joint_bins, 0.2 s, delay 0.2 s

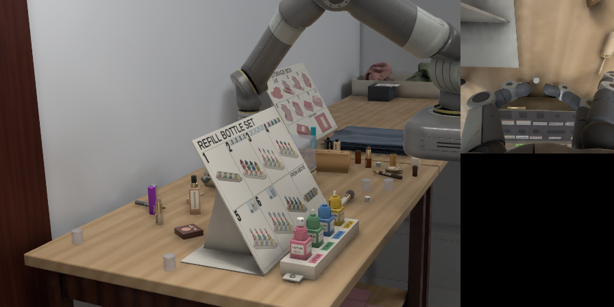R joints -51 54 -52 108 43 56 -46, 576 102 43, 1 0 -100, 100 -1 1, 21, tips 0 -23 158, 30 123 159, 0 21 160, -30 124 157. Torso joints 749. Base. Camera -167 1629 543, 45 -86 -24, -89 -46 -3

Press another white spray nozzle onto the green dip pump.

131 131 132 127 132 125 126 36 128 128 128 128 128 128 128 128 128 128 128 128 128 128 128 128
